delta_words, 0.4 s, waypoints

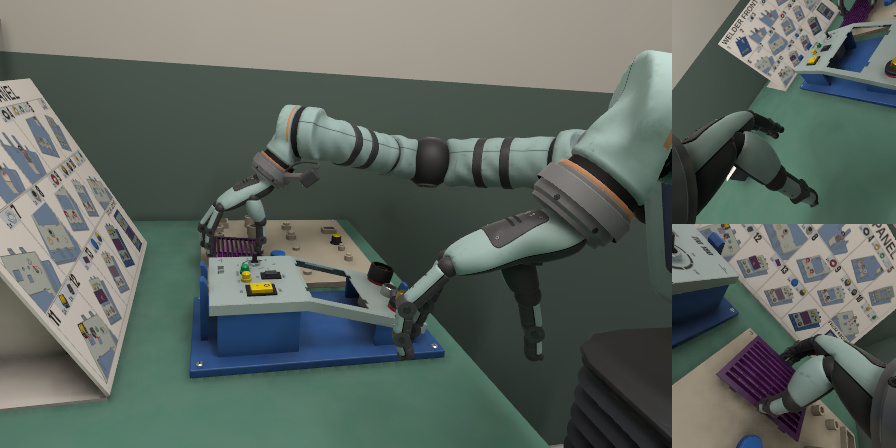R -135 265 712, 0 100 0, -97 0 -24, 60, tips 13 5 105, 20 78 106, 5 78 106. L 114 190 333, 0 100 0, 100 0 -2, 81, tips 13 10 103, 17 -88 105, 3 -88 105. Base. Camera 294, 2 29 96, 100 -7 0

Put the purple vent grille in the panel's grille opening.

R right 43 up 50 near 45 tipnear 1 tipleft 5 close 15t501518498i500490500m500491499 L near 1 tipaway 0t500501500i500500500m500500500
